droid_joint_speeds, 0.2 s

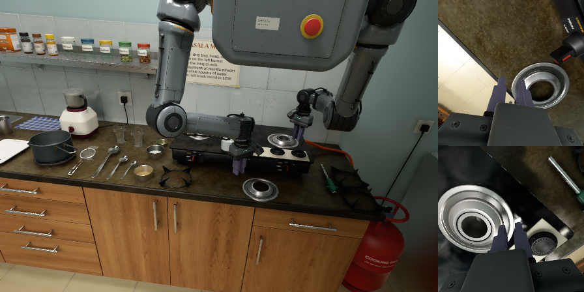R joints 9 2 4 80 -51 -89 87, 460 -223 159, 0 0 -100, -64 -76 0, 15. L joints -19 11 -49 100 38 -77 53, 193 55 101, 0 1 -100, 65 -76 -1, 20. Torso joints 712. Base. Camera -713 84 693, 88 6 -47, 10 -99 6

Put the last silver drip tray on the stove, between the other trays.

[0.00, 0.00, 0.00, 0.00, 0.00, 0.00, 0.00, 0.84, 0.03, -0.29, -0.27, -0.56, 0.08, 0.37, 0.18, 0.79, 0.000, 0.000, 0.000, 0.00]
